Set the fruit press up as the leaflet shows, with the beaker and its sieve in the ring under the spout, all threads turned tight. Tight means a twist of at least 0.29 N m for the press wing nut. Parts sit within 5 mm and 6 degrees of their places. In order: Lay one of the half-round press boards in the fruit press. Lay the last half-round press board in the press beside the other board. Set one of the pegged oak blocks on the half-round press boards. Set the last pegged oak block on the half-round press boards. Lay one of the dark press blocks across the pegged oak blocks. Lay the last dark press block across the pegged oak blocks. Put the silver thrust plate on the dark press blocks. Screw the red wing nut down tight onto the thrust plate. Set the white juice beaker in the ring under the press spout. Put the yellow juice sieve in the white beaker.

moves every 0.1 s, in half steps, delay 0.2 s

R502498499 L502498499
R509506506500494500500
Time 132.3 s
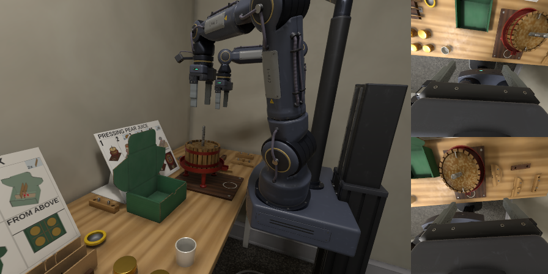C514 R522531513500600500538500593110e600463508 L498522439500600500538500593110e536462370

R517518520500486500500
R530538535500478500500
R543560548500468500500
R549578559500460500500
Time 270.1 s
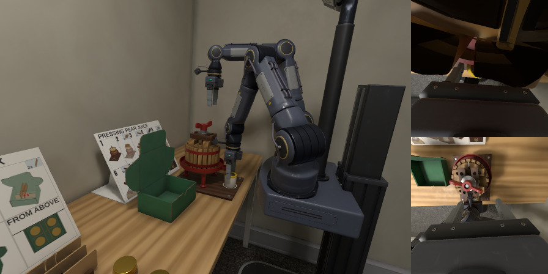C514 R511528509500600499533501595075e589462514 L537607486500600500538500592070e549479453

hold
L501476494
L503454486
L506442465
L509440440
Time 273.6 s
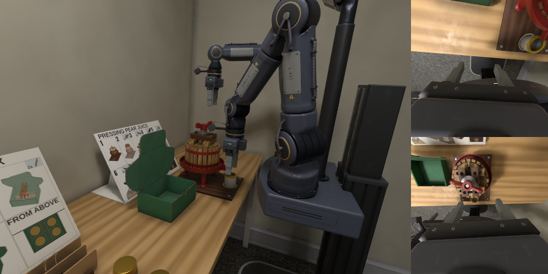C514 R511528508500600500533500595075e589462514 L529580437500600500538500592070e555459396

done
